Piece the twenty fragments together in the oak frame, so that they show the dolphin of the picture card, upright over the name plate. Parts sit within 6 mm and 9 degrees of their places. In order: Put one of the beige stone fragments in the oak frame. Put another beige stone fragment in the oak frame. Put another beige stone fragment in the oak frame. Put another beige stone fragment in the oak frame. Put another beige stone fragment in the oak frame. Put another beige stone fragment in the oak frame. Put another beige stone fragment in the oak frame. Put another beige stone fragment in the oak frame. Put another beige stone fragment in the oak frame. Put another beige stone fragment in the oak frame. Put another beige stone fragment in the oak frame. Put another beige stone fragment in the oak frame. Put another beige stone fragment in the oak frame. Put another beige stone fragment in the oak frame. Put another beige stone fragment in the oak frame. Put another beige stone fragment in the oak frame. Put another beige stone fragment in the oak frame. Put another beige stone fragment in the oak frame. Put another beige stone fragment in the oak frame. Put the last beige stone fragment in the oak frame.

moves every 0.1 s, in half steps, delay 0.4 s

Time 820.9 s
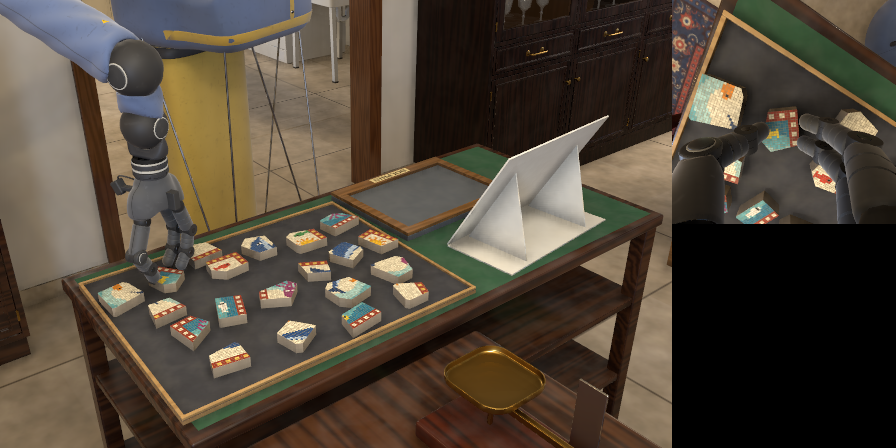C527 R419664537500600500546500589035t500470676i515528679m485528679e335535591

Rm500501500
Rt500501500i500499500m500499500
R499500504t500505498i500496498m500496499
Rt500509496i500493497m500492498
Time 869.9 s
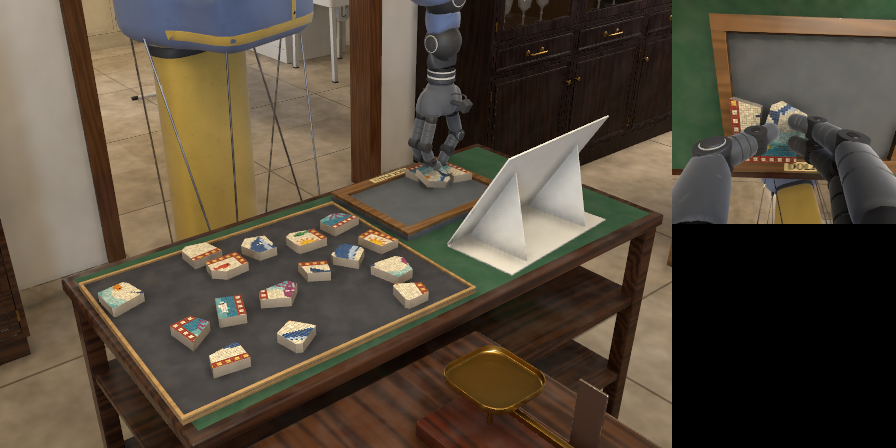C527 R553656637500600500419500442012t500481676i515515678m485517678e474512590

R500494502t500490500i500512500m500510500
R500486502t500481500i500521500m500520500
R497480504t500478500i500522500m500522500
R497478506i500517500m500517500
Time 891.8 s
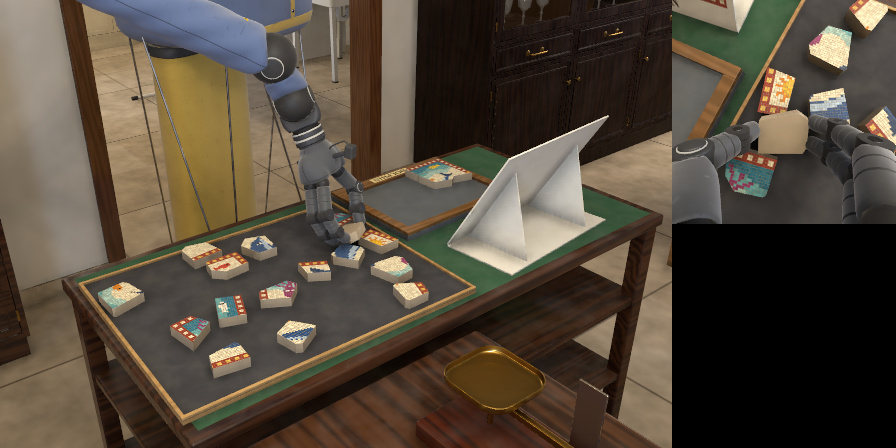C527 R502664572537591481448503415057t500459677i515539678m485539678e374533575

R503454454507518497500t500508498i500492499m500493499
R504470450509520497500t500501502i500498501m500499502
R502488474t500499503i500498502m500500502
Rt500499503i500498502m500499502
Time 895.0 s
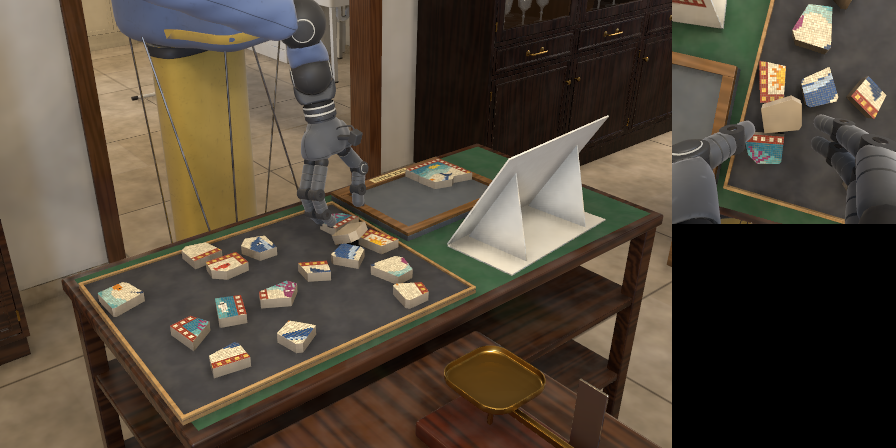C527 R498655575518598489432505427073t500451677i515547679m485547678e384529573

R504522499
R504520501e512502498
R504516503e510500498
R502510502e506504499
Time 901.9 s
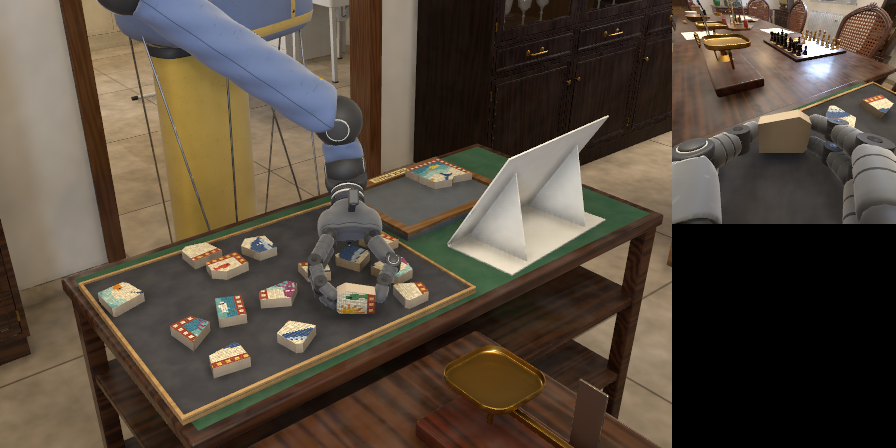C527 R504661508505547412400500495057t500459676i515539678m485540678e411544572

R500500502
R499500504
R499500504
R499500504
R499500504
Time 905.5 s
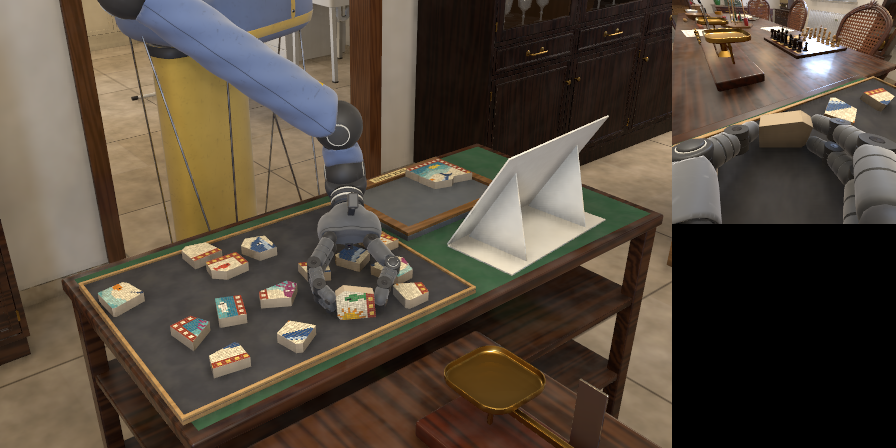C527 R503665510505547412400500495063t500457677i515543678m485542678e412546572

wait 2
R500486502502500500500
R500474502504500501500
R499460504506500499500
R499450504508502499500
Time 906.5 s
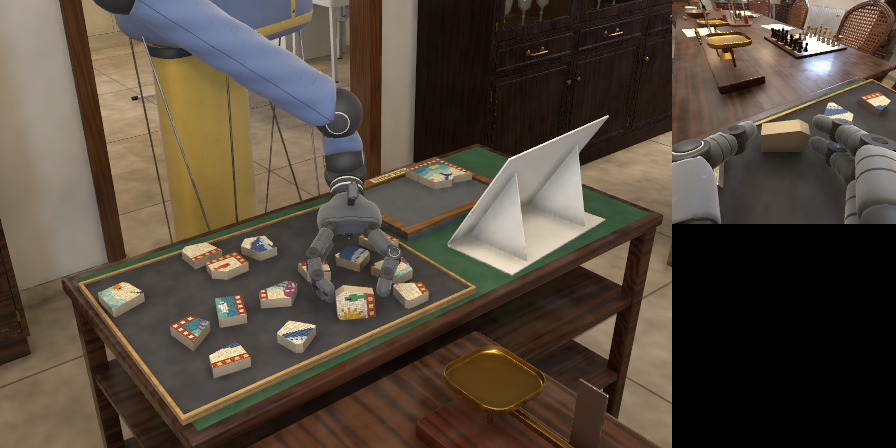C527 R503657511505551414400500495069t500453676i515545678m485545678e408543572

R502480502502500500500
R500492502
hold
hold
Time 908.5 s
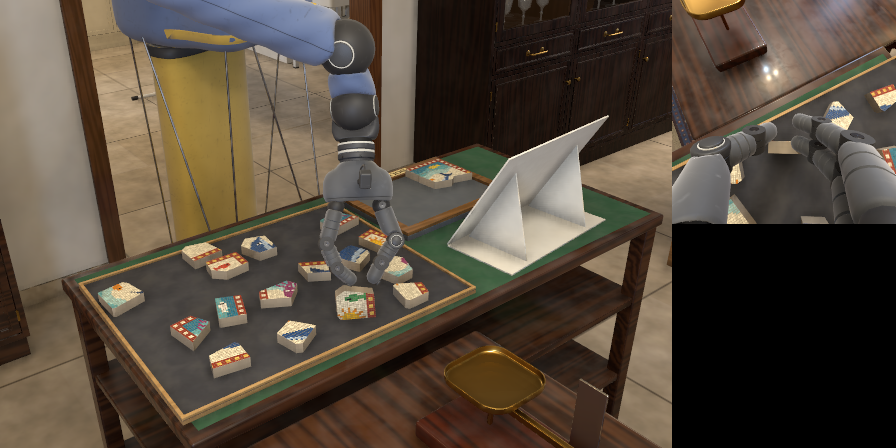C527 R506649503502590457400498492016t500481676i515518677m485519677e407534571

R504498488528500504500t500502500i500498500m500498500
R504496488524500504500m500498500
R503496490520498503500
R503498494516498500500
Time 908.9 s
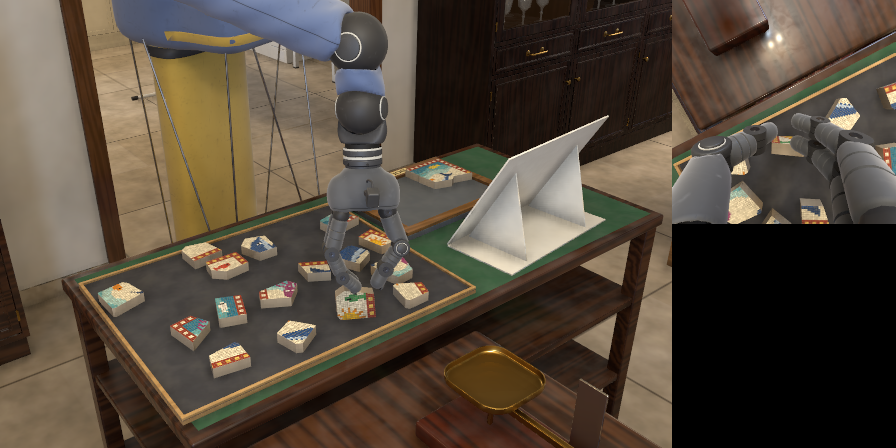C527 R508650499501598480400499491014t500481676i515518678m485518678e418534572

R502496498512500500500
R500494500506500501500e555508512
R500494502502500502500e543502513
Re531508509
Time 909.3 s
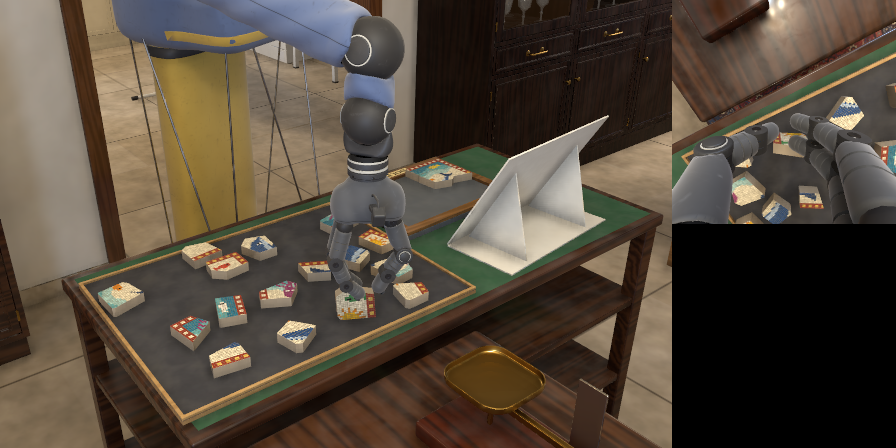C527 R509650497500600497401500490012t500482676i515517678m485517678e432535574

hold
hold
R497514504
R497530504
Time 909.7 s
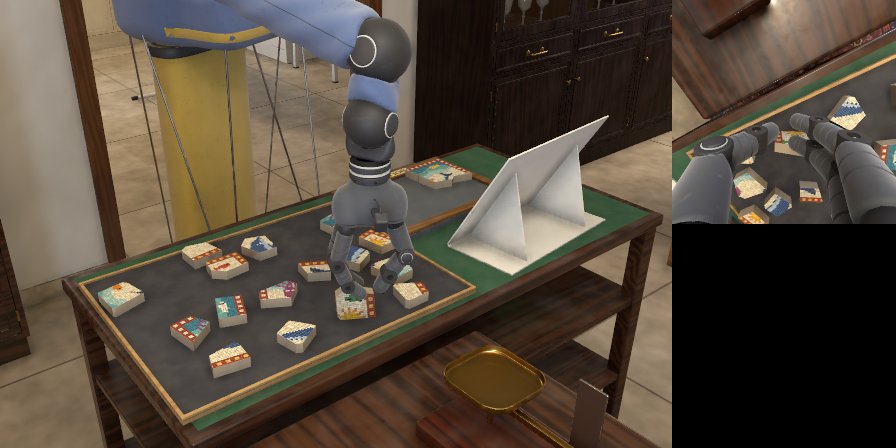C527 R509650497500600500401500490012t500482676i515517678m485517678e437535575

R497536504
R497532504
R497526508
R496518512
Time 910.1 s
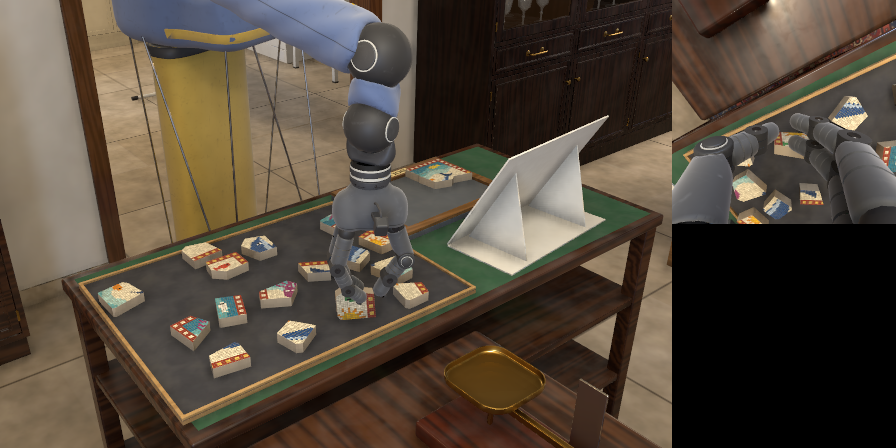C527 R509654497500600500401500490012t500482676i515517678m485517678e438537575

R498506516
R497498518
R497494520
R497496520
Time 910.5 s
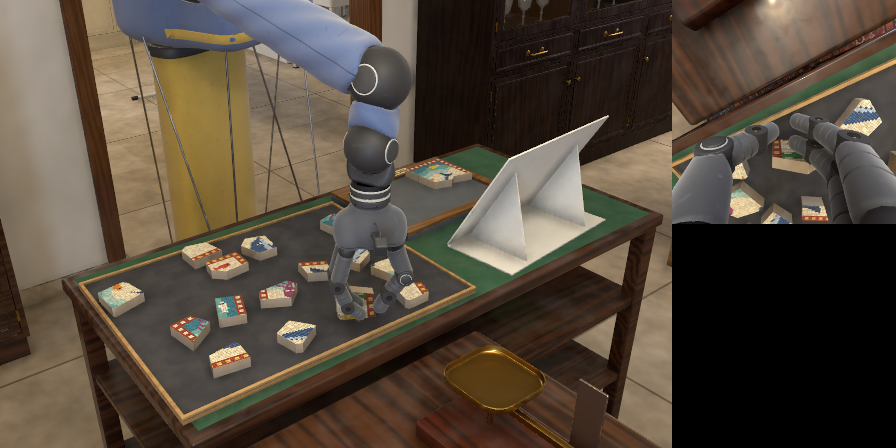C527 R509660497499600500401499490012t500482676i515517678m485517678e438541575

R497496520
R495496519
R495496519
R497496520
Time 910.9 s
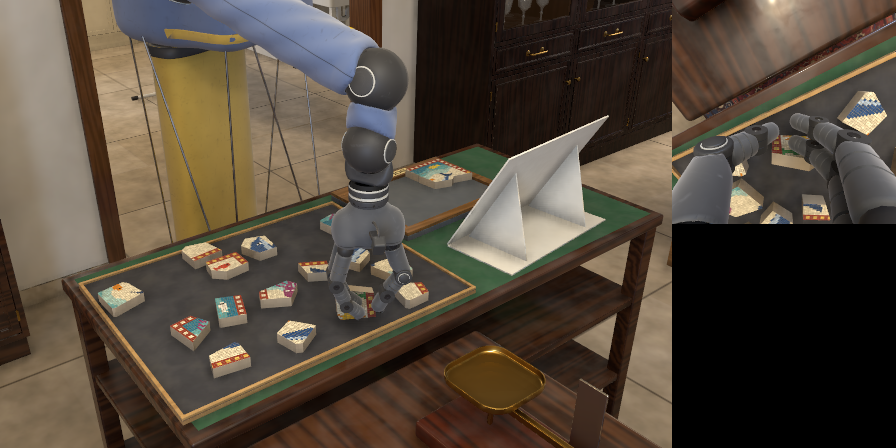C527 R508660500500600499401500490012t500482676i515517678m485517678e434540574

R499494520
R497490518
R496476516
R496464514
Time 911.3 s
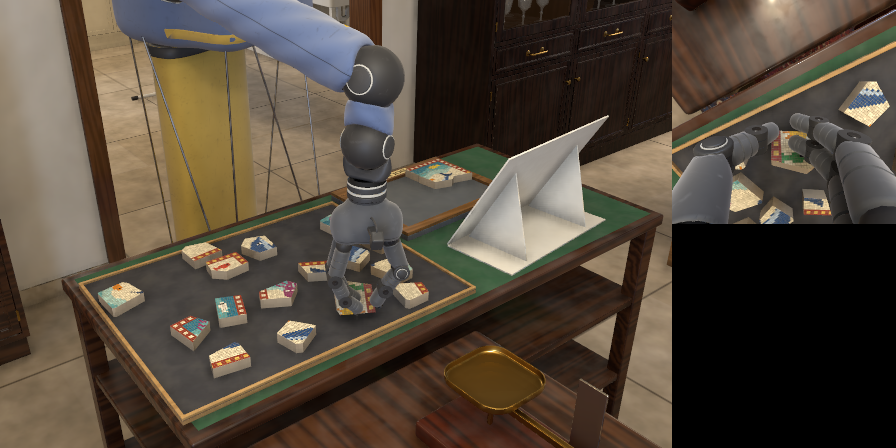C527 R508661504500600499401500490012t500482676i515517678m485517678e430540574

R498472510
hold
hold
hold
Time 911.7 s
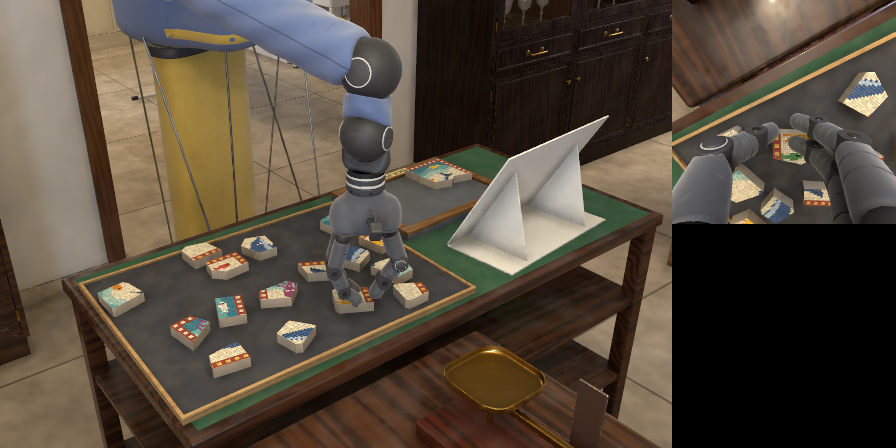C527 R508657507500600499401500490012t500482676i515517678m485517678e426537573

R497494510t500495500i500504500m500504500
R493490517t500487500i500513500m500513500
R488488524500498500500t500481500i500519500m500519500
R485490532500496500500
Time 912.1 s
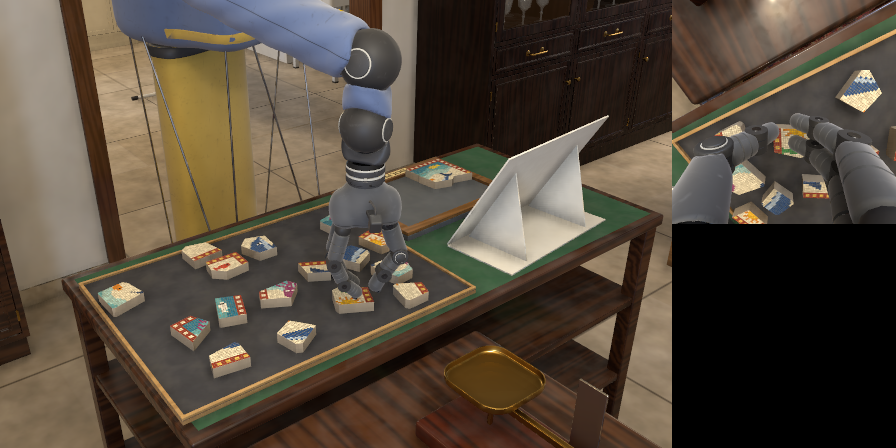C527 R508656507500600500401500490012t500482676i515517678m485517678e426537573

R483492542500496500500
R481492548502496500500
R481492544502496500500
R484492538500496500500
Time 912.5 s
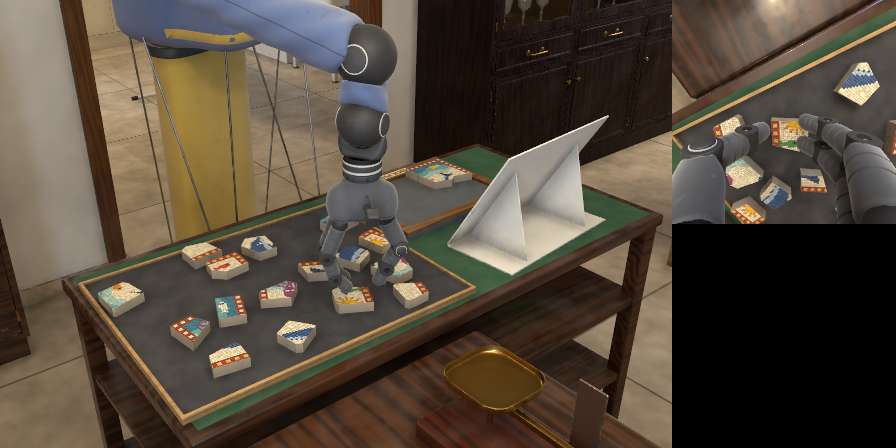C527 R506654512500600499401500488045t500465676i515533678m485533678e420536572

R487492530
R490492523502498500500
R493494517
R496496512
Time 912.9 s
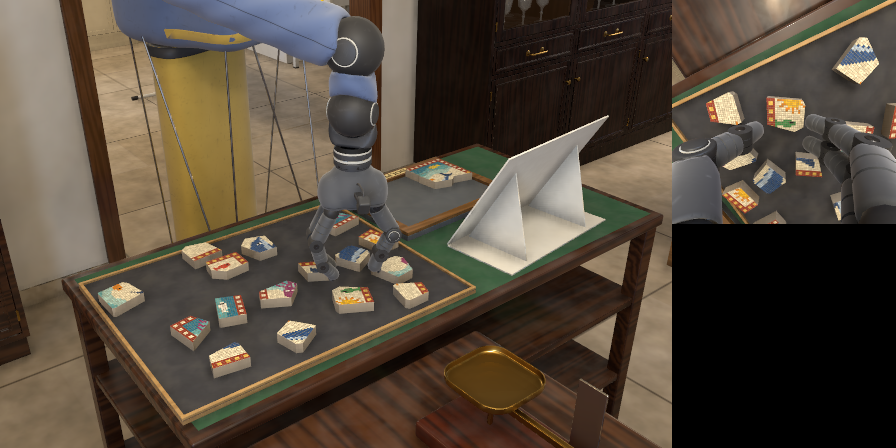C527 R502653520500600499401500485051t500463676i515536678m485536678e412535571

hold
hold
R499496504
hold
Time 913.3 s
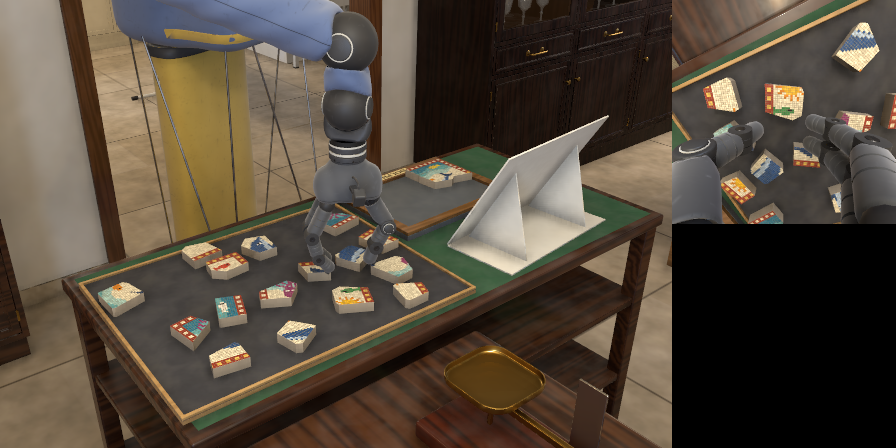C527 R501653524500600500401500484051t500462676i515536678m485536678e409534571

R500496502
R501504494t500503499i500497499m500497499
R502512486500498500500t500502500i500498500m500498500
R505520479t500504500i500497500m500497500
R506522473t500508499i500494499m500494499
R506522477498498500500t500499500i500500501m500501500
R505522483i500502500m500502500
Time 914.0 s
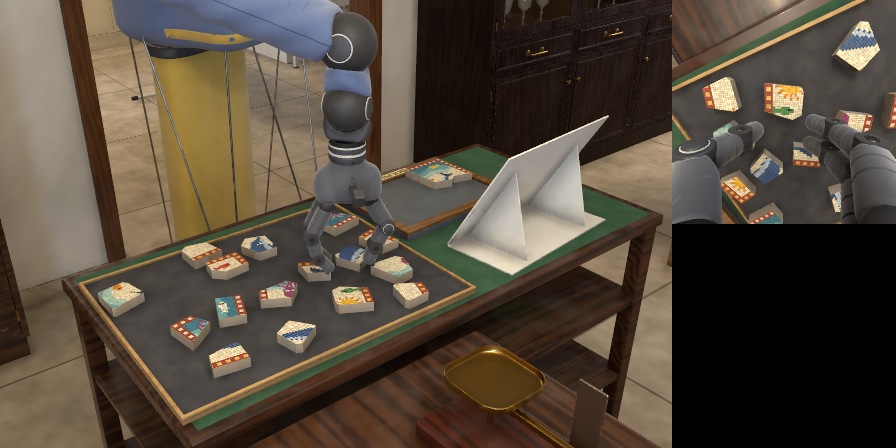C527 R501654523500600500401500484049t500464676i515535678m485535678e411535571

R501520494
R498516500t500498501
R498510502
R500504502
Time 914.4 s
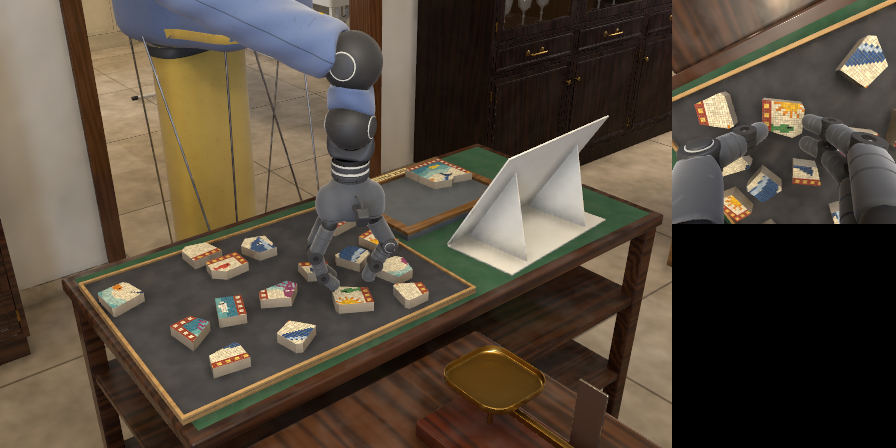C527 R502660517499600500402499483042t500467676i515532678m485532678e416538572

hold
R499498504
Rt500505500i500496500m500496500
hold
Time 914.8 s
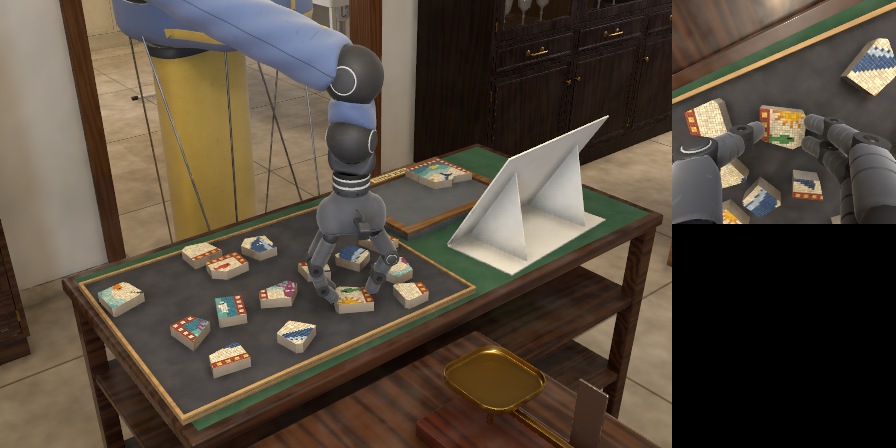C527 R502664516499600500402499483048t500464677i515534678m485534678e417540572

Rt500505500i500496500m500496500
Rt500506500i500496500m500496500
Ri500501500m500500501
R497500504500500500500t500506500
Rt500506500
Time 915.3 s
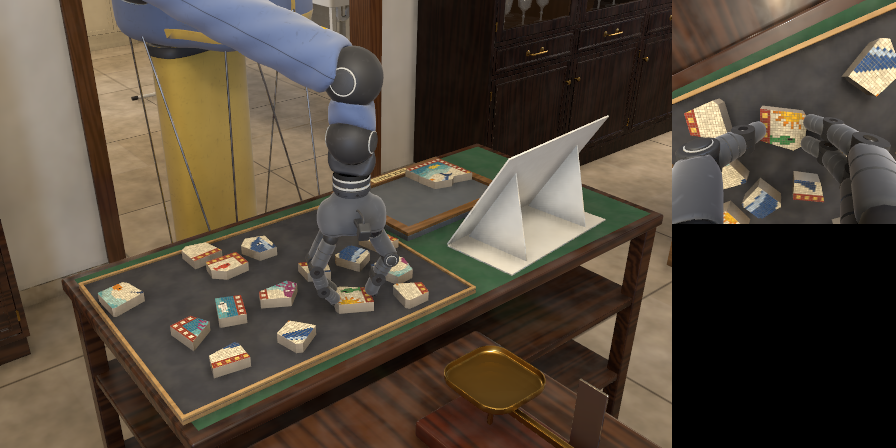C527 R502663516500600500402500483043t500467677i515532678m485532678e417540572

Rt500501500m500499500
Rt500505498i500496499m500495499
Rt500509497i500493499m500492498
Rt500513495i500490498m500489497
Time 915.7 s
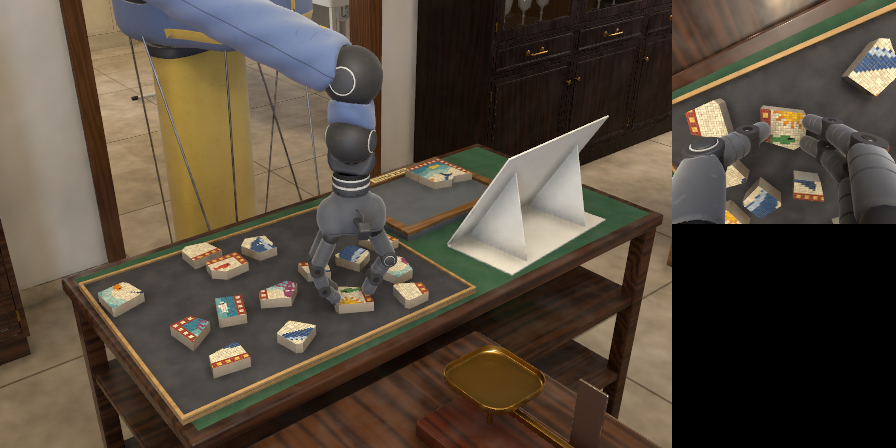C527 R503663516500600500402500483038t500471677i515532678m485532678e416540572

Rt500513496
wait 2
R499484504
R499468506e506488499
R504454517500498500500e502478498
R510448530
R518454551500496500500
R528468571500492500500e506478501
R537482591500490500500
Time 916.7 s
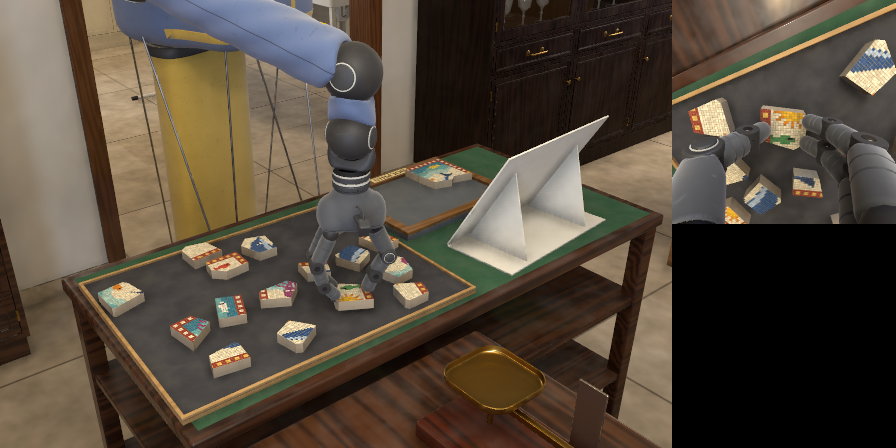C527 R503660516500600500402500482038t500471677i515532678m485532678e415536572

R544490608502488500500e522486501
R548498612502488500500
R551496613502488500500
R551496615502488500500
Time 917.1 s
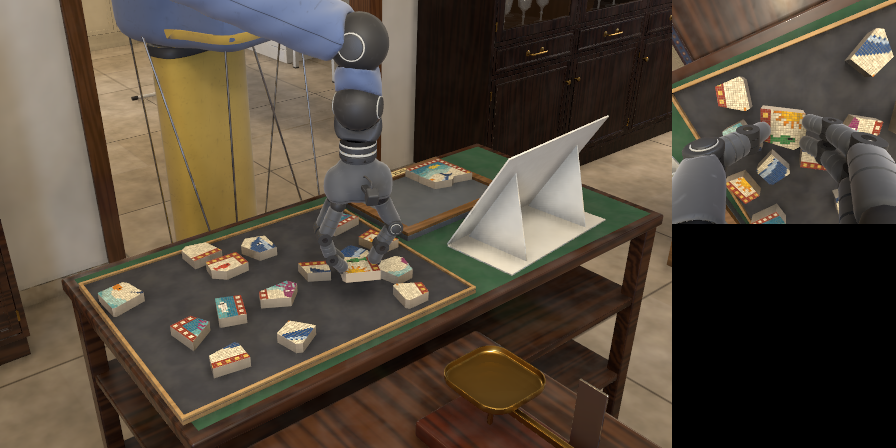C527 R508652528500600499402500478038t500471677i515532678m485532678e414531571

R552496611500488500500
R554496611502488500500e556502506
R554496609502488500500
R558496608500488500500e573476515
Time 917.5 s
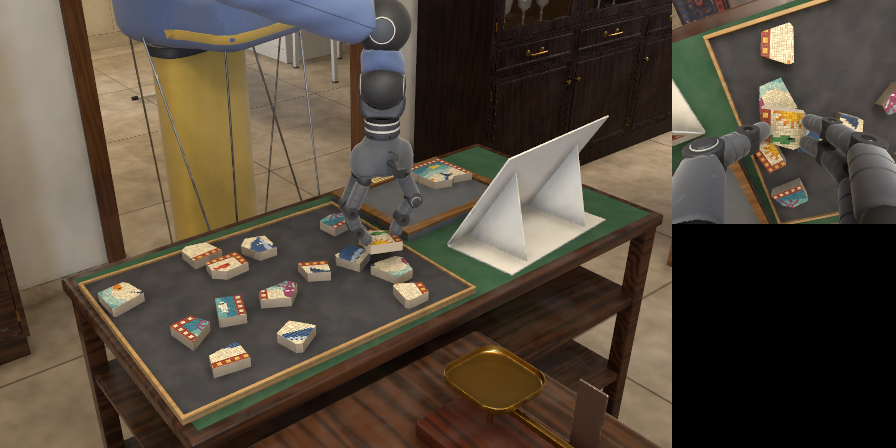C527 R519652552500600499405500469038t500471677i515532678m485532678e419531572

R558498608500488500500e578478518
R561494606502488500500e576496520
R560498608502486500500e574508519
R563494603500486500500e579504524
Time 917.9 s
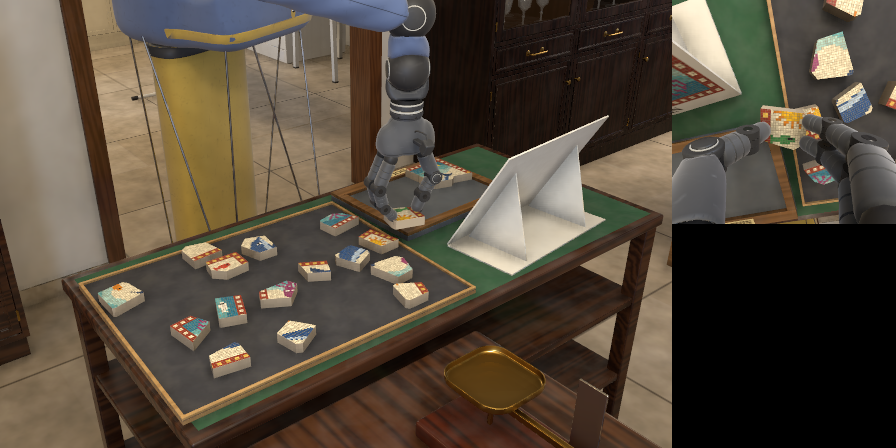C527 R532652575500600499408500461038t500471677i515532678m485532678e433528574

R565496605500488500500e586504531
R567500605502488498500
R567500601502488498500
R561506590500490500500
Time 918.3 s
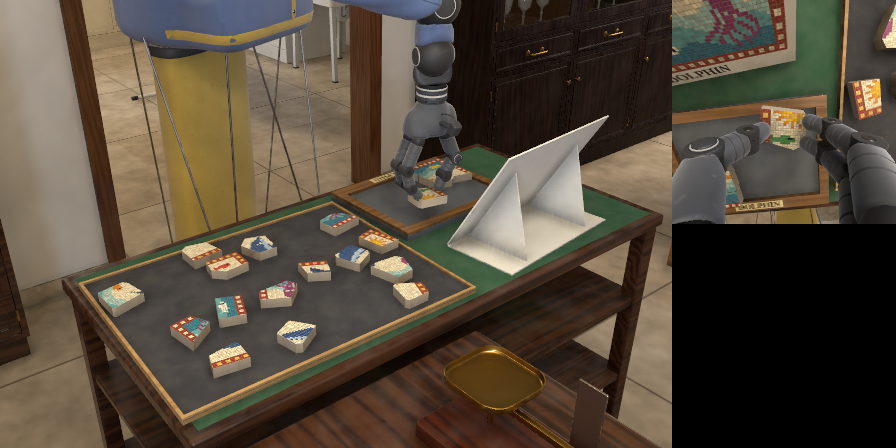C527 R546652598500600499412499452038t500471677i515532678m485532678e450527578

R555508579500490500500
R543512561500492498500
R531510547500494498500
R519506531
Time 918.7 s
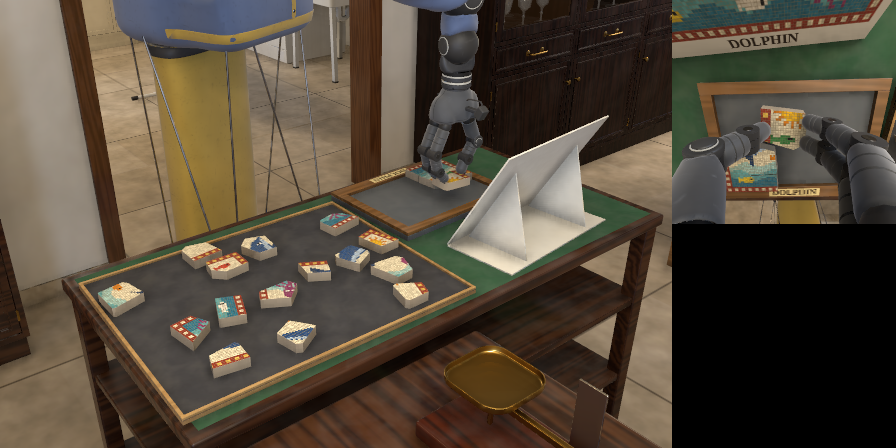C527 R561653619500600500417500444038t500471677i515532678m485532678e469529586

R511502518
R505500509
hold
hold
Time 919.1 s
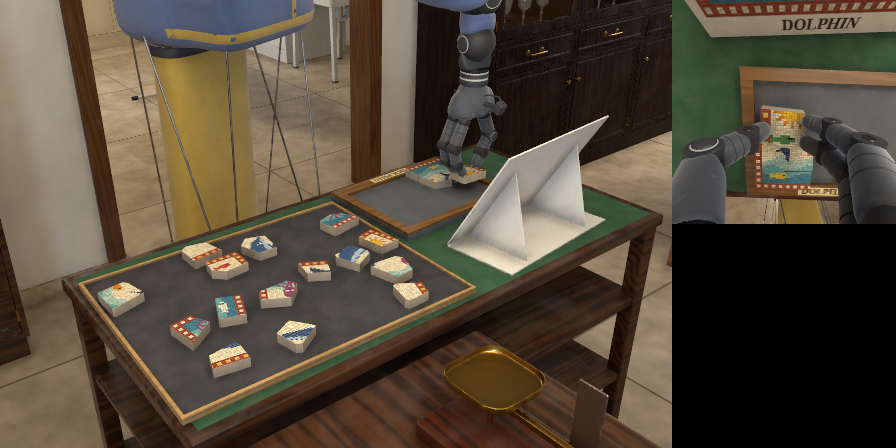C527 R570656631500600500420500440038t500471677i515532678m485532678e478532591

hold
hold
hold
R498498502
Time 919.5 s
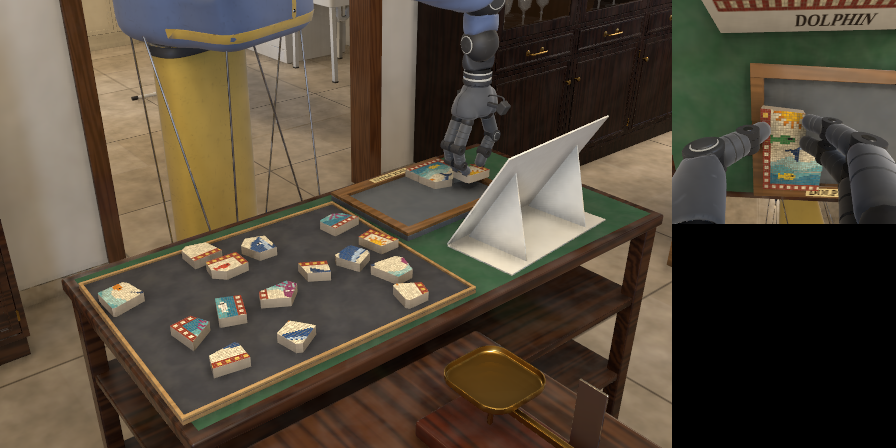C527 R571656632500600500420500440038t500471677i515532678m485532678e479532592

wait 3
R500496502500498500500
R500498500
R500500500
R500504502
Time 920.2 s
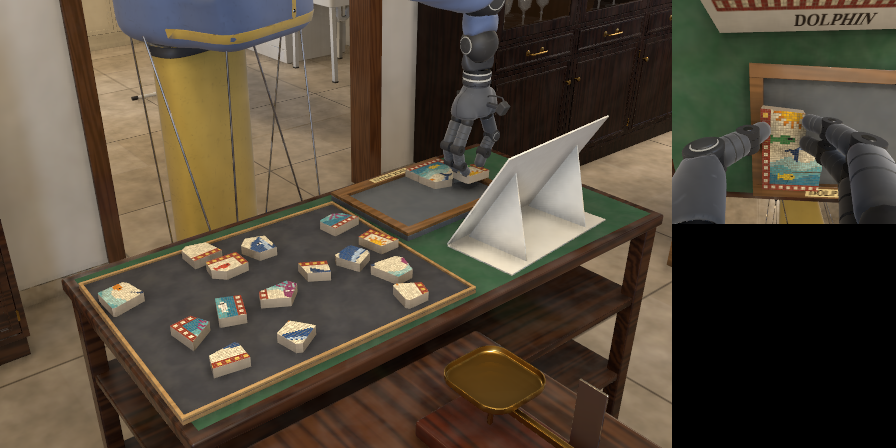C527 R571656632500600500420500440038t500471677i515532678m485532678e479532591

R499506504
R499506504e510502503
R499506504
R499506504
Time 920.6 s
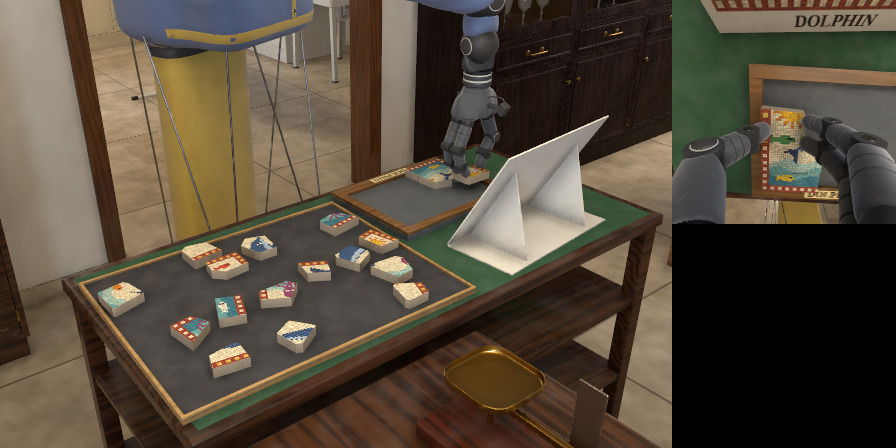C527 R571657632500600500421500439038t500471677i515532678m485532678e479533591

R498506502
R500506502
R499506504
R498504510
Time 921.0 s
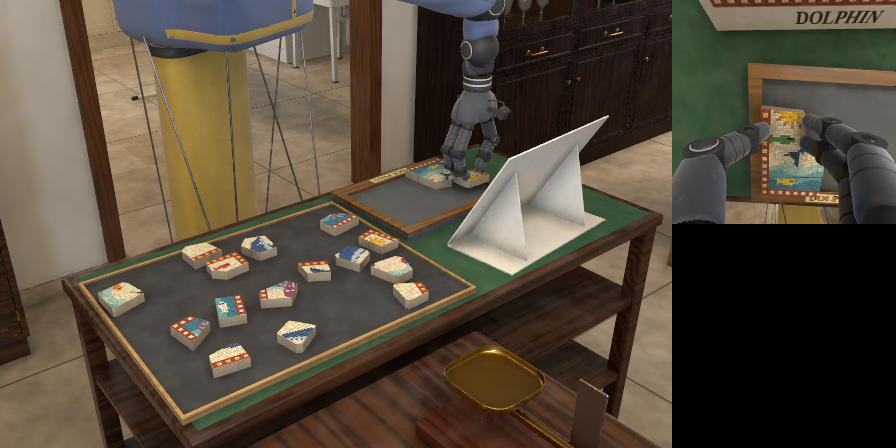C527 R571659632500600500421500439038t500471677i515532678m485532678e480533592

R497500510
hold
R499498504t500511496i500492498m500491497
Rt500504498i500496499m500495499
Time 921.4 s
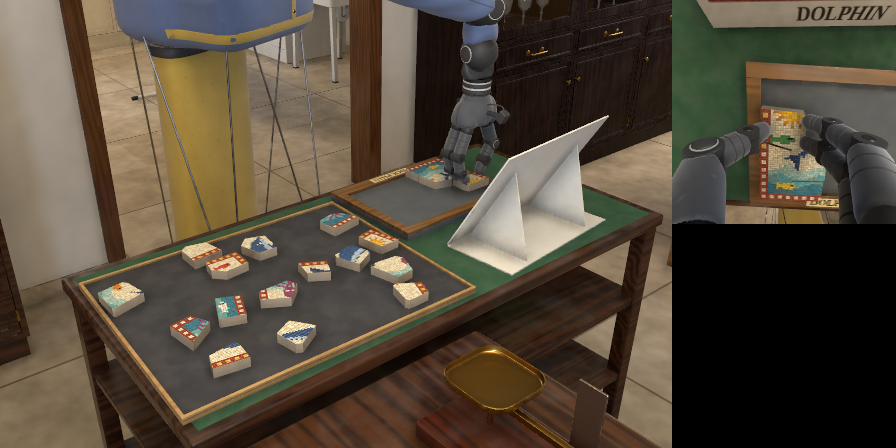C527 R571661632500600500421500439038t500471677i515532678m485532678e480534592

Rt500496500i500500499m500500499
Rt500494500i500502500m500502500
Rt500493500
Rt500496500
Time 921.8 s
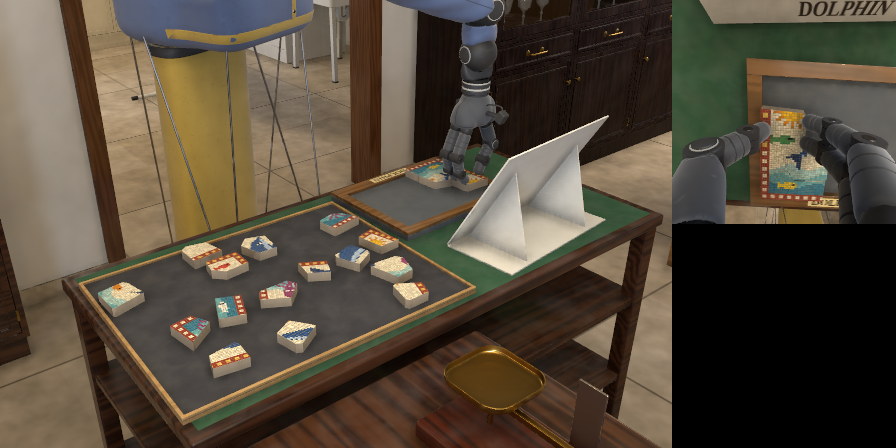C527 R571662633500600500421500439038t500471677i515532678m485532678e480534592

hold
hold
hold
hold
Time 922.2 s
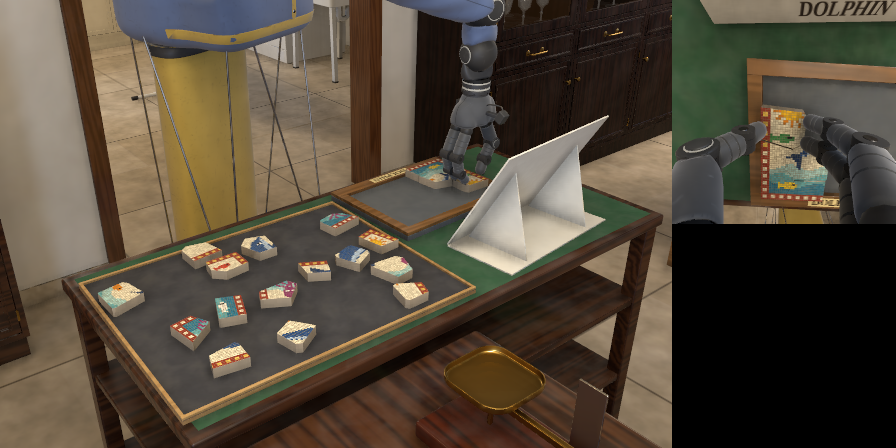C527 R571662633500600500421500439046t500465677i515534678m485533678e480534592

R498486502
R496476499
R489468490
R479468481500498500500t500504500i500496500m500496500
R463472464t500505500m500495500
R447478447500496502500t500505500i500496500m500495500
R430488429500496502500t500505500i500496500m500496500
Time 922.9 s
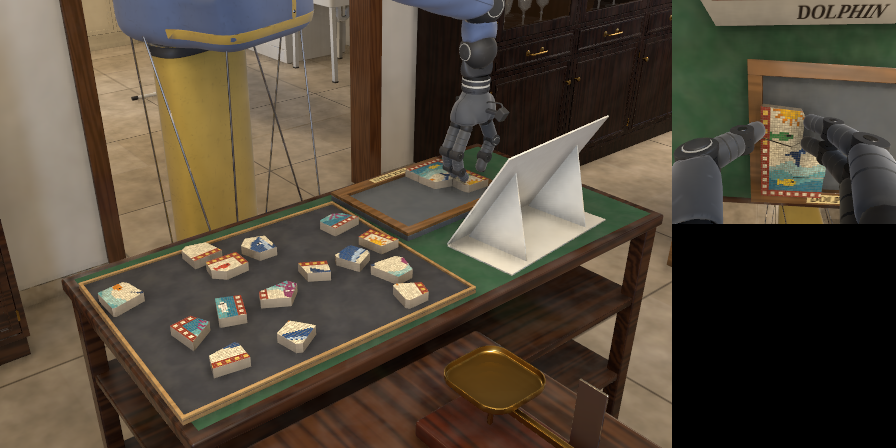C527 R571659632500600500421500439046t500465677i515534678m485533678e478532591

R418494417500496500500t500502500i500499500m500499500
R413498410500496500500t500505499i500496500m500496499e401490457
R415496410500494502500t500502500i500499500m500498500
R416496412t500506498i500496499m500495499
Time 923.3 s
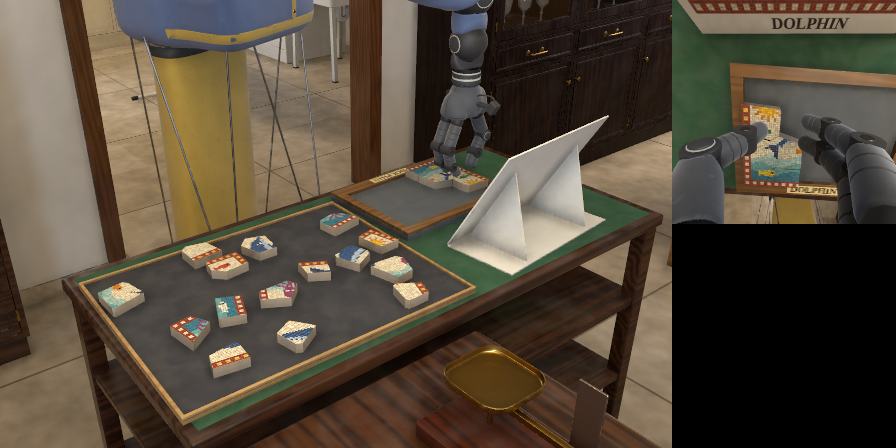C527 R561654623500600500422500437037t500469677i515530678m485529678e465529584

R412498412500496500500t500499500i500499500m500501500
R413496410500494500500
R414496412e404494479
R423496421500496502500t500498501e419494486
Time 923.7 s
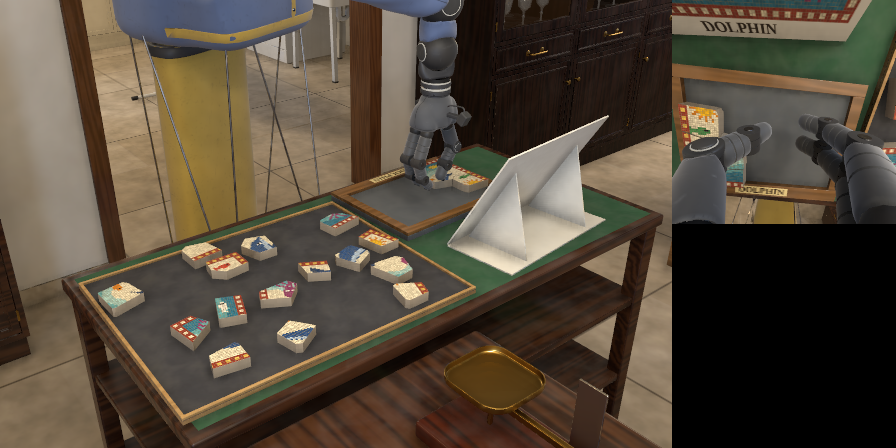C527 R542654603500600500424500435030t500474676i515527678m485526678e443527576

R434492431498496502500e429496489
R447492447498496500500e444496494
R461494462e462500498
R475496476
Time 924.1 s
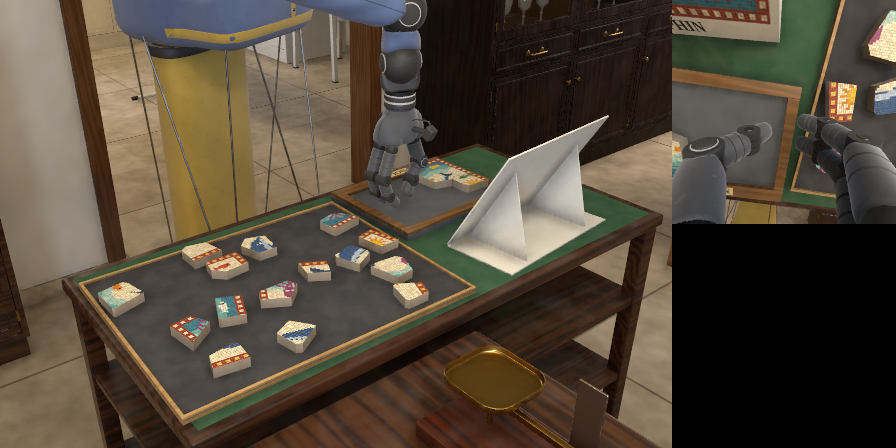C527 R523654584500600500427501432031t500473676i515526678m485526678e422525572

R486494488500500502500
R493492495
hold
hold
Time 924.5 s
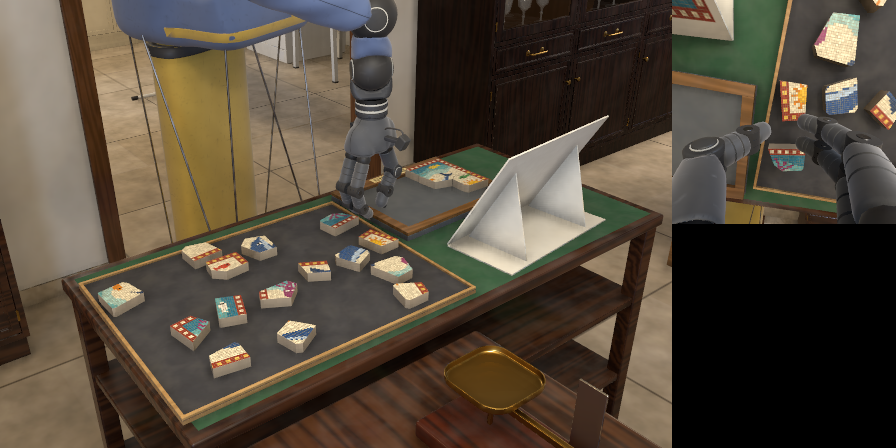C527 R512653573501600500428500430032t500472677i515526678m485527678e411525572

hold
R505506497500494500500t500502499
R511514492500490500500t500505498i500497499m500497499
R518520487500486500500t500502500i500499500m500499500
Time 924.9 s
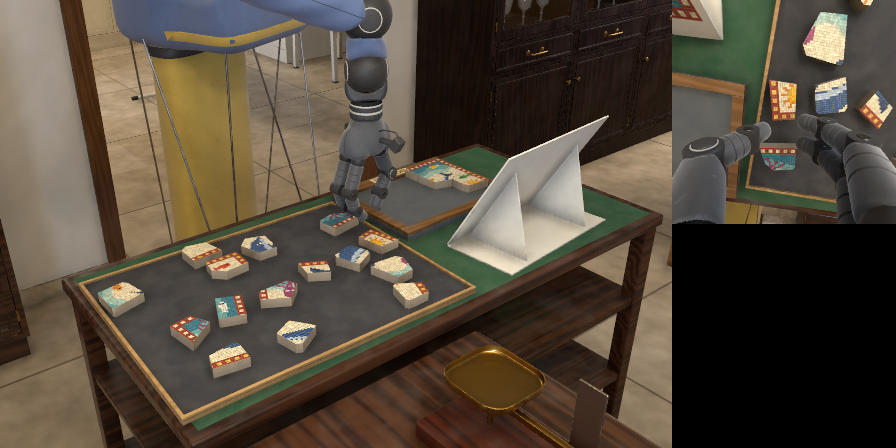C527 R510653572500600500428500430032t500472677i515526678m485527678e411525572

R521524483498484500500t500505499i500497499m500497499
R519524485498484500500t500508498i500494499m500494499
R514524488500488500500t500500501i500500501m500500501
R507520495t500496501
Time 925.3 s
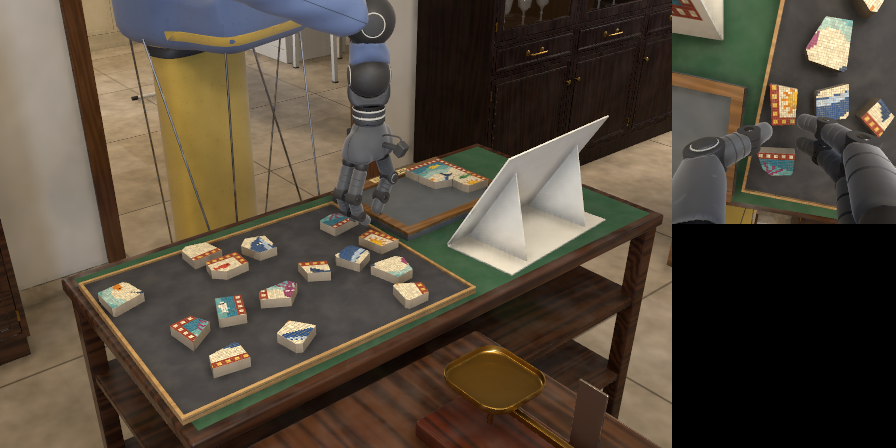C527 R513656570500600500433500426027t500475675i515525677m485525677e414526572

R502516502t500494502
R500510502498500498500
R500504502
hold
